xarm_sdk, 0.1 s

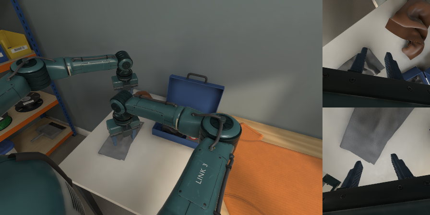R 417 30 85, 4 11 -99, 77 -63 -4, 64. L 630 140 133, 16 14 -98, 69 -73 1, 40. Base. Camera 78 -235 605, 73 24 -64, 35 -93 5
right.set_servo_cartesian([416.7, 29.6, 85.4, -177.5, -6.5, 50.6])
right.set_gripper_position(495)
left.set_servo_cartesian([629.7, 139.8, 133.1, 179.7, -12.3, 43.5])
left.set_gripper_position(310)
base.move(0.0, 0.0, 0.0)

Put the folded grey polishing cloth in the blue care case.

right.set_servo_cartesian([420.9, 33.2, 85.8, -179.8, -4.8, 55.2])
left.set_servo_cartesian([635.9, 146.5, 134.0, 179.3, -14.1, 36.3])
base.move(-0.1, 0.2, 0.0)
